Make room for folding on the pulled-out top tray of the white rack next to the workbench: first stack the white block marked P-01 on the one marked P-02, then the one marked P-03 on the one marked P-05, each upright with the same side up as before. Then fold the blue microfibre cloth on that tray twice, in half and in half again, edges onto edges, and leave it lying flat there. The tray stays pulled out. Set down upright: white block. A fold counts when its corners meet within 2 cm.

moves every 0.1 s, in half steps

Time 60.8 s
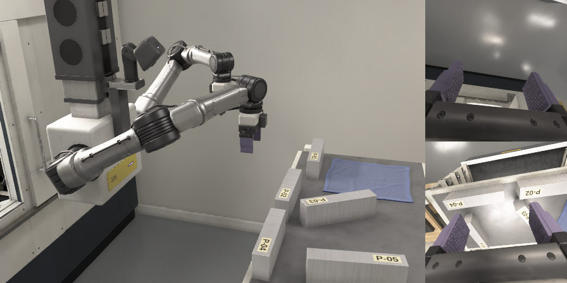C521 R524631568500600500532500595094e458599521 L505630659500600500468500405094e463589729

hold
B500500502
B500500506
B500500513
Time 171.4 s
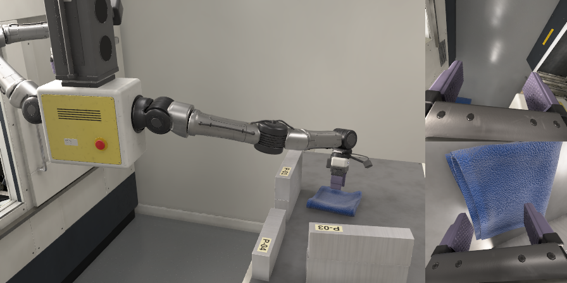C521 R609696617488596474458471414084e543634594 L340603722500600500597500475094e273562676

R503446504513500494500
R499444496509498495500e509370493
R493450495506500497500
R493452489506502497500
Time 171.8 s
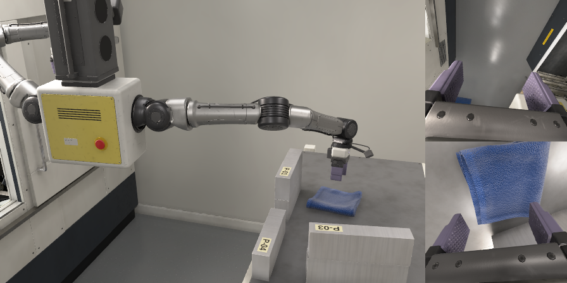C521 R609685617491598481457479412094e544611593 L340603722500600500597500475094e272562676

R489448478508500497500
R482434463510500497500e477398487
R478424453511500495500
R475420446511500495500
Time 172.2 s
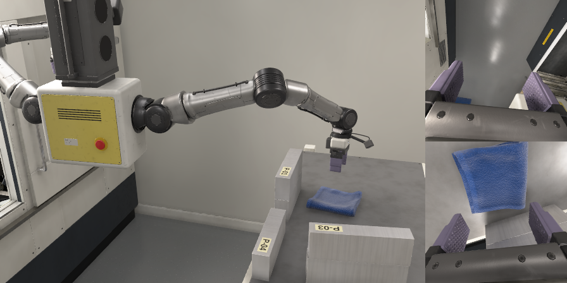C521 R606671610495599488457487411094e540589590 L340603722500600500597500475094e272562676

R473418444511502495500
R473418444513502496500
R474424450511500495500
R479438459509500495500
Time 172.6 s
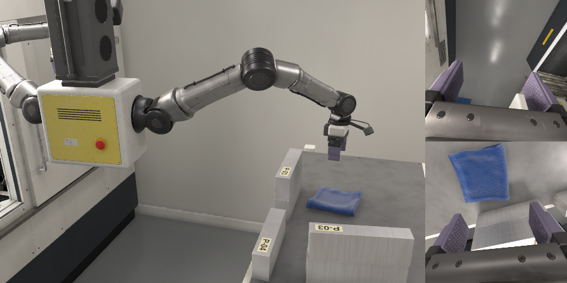C521 R600653598499600497456497410094e529572579 L340603722500600500597500475094e272562676

R485458472506500497500
R494480487
R498496498
hold
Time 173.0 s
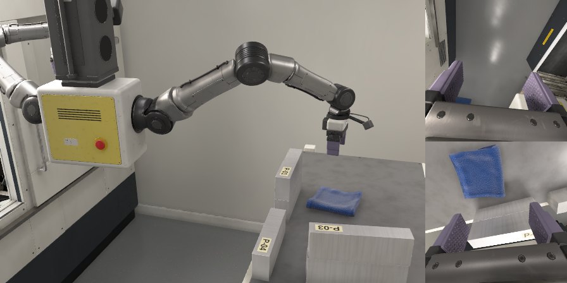C521 R598648595500600500456500410094e526569576 L340603722500600500597500475094e273562676

hold
R500500500
hold
hold
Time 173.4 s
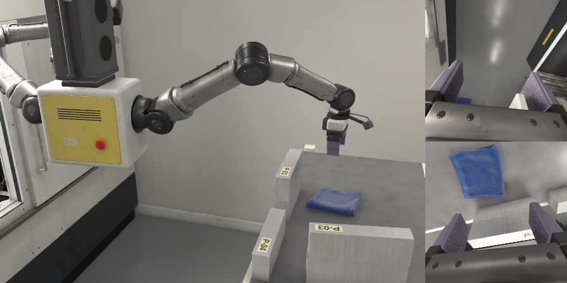C521 R598648595500600500456500410094e526569576 L340603722500600500597500475094e273562676

hold
hold
hold
hold
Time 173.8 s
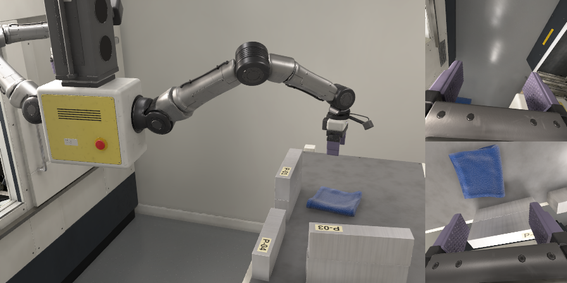C521 R598648595500600500456500410094e526569576 L340603722500600500597500475094e273562676

done
